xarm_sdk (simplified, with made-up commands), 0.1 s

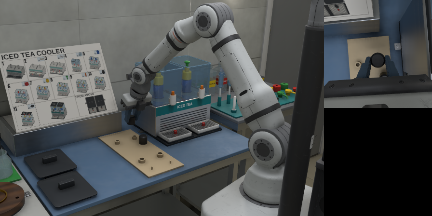R 685 -15 97, 39 -7 -92, -18 -98 0, 33. Camera -405 960 691, 64 -68 -35, -72 -69 2
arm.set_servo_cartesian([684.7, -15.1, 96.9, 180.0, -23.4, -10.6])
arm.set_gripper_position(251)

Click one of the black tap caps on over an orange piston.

arm.set_servo_cartesian([638.9, -18.8, 147.5, 180.0, -23.2, -10.7])
arm.set_gripper_position(0)
